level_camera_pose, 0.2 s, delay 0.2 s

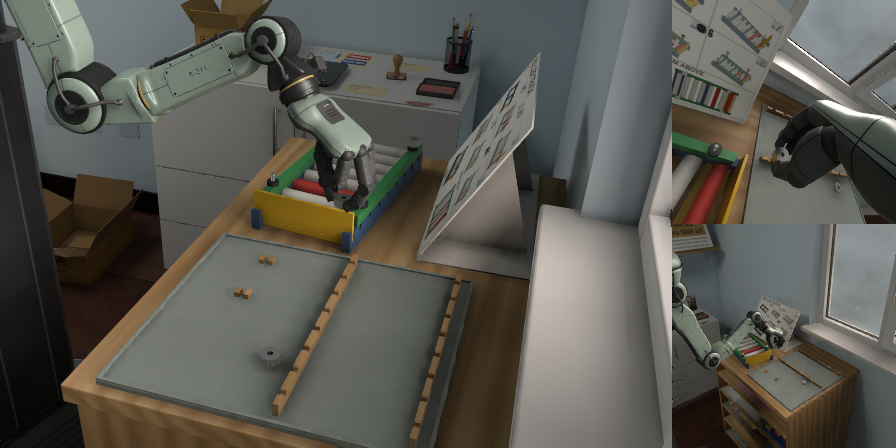R 30 538 1040, 1 100 -1, 80 -2 -60, 20, tips 20 37 148, 31 75 149, 9 77 150, -13 51 68. Base. Camera 668, 2 49 87, 100 -4 0
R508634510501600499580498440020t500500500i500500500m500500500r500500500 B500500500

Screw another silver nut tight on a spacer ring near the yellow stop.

R510635516503600500594497465004t500516495i499494498m499492497r500501499
